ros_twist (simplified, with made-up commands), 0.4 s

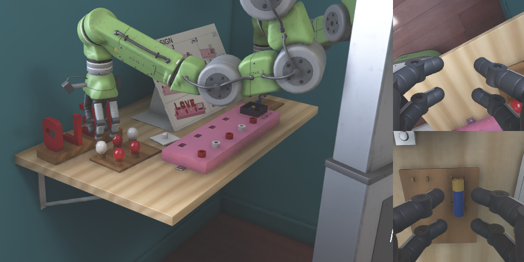R 611 -380 51, 0 0 -100, 96 28 0, 26, tips 18 -21 147, 18 20 147, -18 21 147, -18 -20 147. L 405 405 176, 0 0 -100, 97 -23 0, 30, tips 18 23 147, 18 -23 147, -18 -23 147, -18 23 147. Base. Camera -691 1073 732, 68 -61 -40, -65 -76 4

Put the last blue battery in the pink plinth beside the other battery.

right_twist: {linear: {x: 0.001, y: -0.001, z: -0.074}, angular: {x: 0.00, y: 0.00, z: 0.00}}
right_gripper: {position: 0.013}
right_thumb: {thumb_x: 0.000, thumb_y: 0.020, thumb_z: -0.005}
right_index: {index_x: 0.000, index_y: -0.028, index_z: -0.008}
right_middle: {middle_x: 0.000, middle_y: -0.027, middle_z: -0.008}
right_ring: {ring_x: 0.000, ring_y: 0.027, ring_z: -0.008}
left_twist: {linear: {x: 0.000, y: 0.000, z: 0.000}, angular: {x: 0.00, y: 0.00, z: 0.00}}
left_gripper: {position: 0.030}
left_thumb: {thumb_x: 0.000, thumb_y: 0.000, thumb_z: 0.000}
left_index: {index_x: 0.000, index_y: 0.000, index_z: 0.000}
left_middle: {middle_x: 0.000, middle_y: 0.000, middle_z: 0.000}
left_ring: {ring_x: 0.000, ring_y: 0.000, ring_z: 0.000}
cmd_vel: {linear: {x: 0.000, y: 0.000}, angular: {z: 0.000}}
